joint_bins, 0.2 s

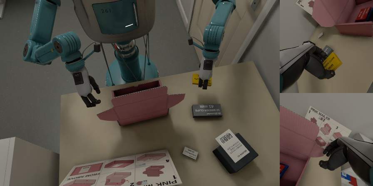R joints 65 26 -43 110 36 -99 63, 552 -118 240, 3 22 -97, 99 -13 0, 27, tips 16 27 124, 21 67 125, 4 69 125. L joints 39 62 -34 111 56 -71 17, 485 338 105, -11 11 -99, -94 30 14, 43, tips 15 -17 124, 21 -75 126, 4 -75 125. Torso joints 290. Base. Camera 913 48 916, -45 0 -89, 15 99 -8

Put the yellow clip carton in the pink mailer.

129 129 129 112 117 140 126 62 128 128 128 128 128 128 128 128 128 141 100 116 143 94 97 166 74 128 128 128 128 128 128 128 128 128 128 128 128 128
